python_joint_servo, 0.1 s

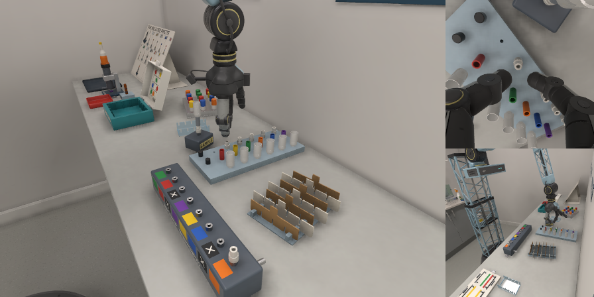R joints -8 73 -4 90 18 15 -64, 726 65 93, 3 2 -100, 59 81 4, 19, tips 0 -22 176, 30 124 157, 0 20 178, -30 124 157. Torso joints 858. Base. Camera 405 -584 434, 37 78 -50, 90 -44 -2
arm.servo_j([-0.134, 1.281, -0.061, 1.578, 0.310, 0.265, -1.121])
arm.gripper.move(0.019)
arm.move_thumb(0.000, -0.022, 0.176)
arm.move_index(0.030, 0.124, 0.157)
arm.move_middle(0.000, 0.020, 0.178)
arm.move_ring(-0.030, 0.124, 0.157)
torso.move(0.858)
base.move(0.000, 0.000, 0.000)

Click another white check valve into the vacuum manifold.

arm.servo_j([-0.131, 1.290, -0.059, 1.572, 0.309, 0.261, -1.122])
arm.move_thumb(0.000, -0.023, 0.176)
